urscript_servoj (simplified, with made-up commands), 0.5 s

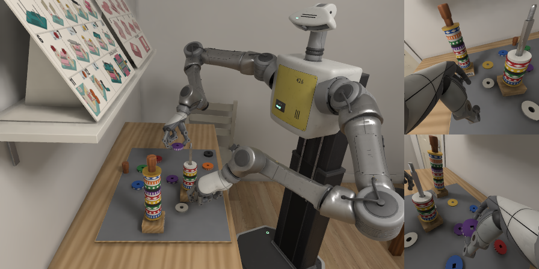R joints 70 74 -99 133 25 -42 107, 543 -163 1005, -8 34 -94, 99 12 -4, 30, tips 14 18 124, 17 81 124, 7 49 68, -11 46 60. L joints 36 58 -57 130 33 -62 79, 550 141 965, -8 -33 -94, -99 13 4, 39, tips 13 -13 128, 16 -89 129, 7 -47 80, -11 -43 71. Torso joints 808. Base. Camera 882 816 1569, -38 -82 -44, -92 40 5
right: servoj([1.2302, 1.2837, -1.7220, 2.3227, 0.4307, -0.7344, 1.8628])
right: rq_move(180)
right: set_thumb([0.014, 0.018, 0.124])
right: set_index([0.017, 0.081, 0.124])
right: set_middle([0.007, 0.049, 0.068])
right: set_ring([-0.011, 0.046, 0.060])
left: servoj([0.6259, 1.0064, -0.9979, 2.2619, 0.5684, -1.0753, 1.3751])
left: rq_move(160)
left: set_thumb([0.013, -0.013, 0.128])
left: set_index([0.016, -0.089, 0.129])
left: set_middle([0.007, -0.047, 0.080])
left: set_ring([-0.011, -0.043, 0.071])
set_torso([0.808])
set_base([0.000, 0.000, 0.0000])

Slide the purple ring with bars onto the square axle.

right: servoj([1.6175, 1.1394, -1.8248, 2.2397, 0.9309, -0.5238, 1.4439])
right: rq_move(218)
right: set_thumb([0.014, 0.029, 0.123])
right: set_index([0.018, 0.070, 0.121])
left: servoj([0.6218, 1.0043, -0.9995, 2.2595, 0.5635, -1.0722, 1.3741])
left: rq_move(159)
set_torso([0.810])
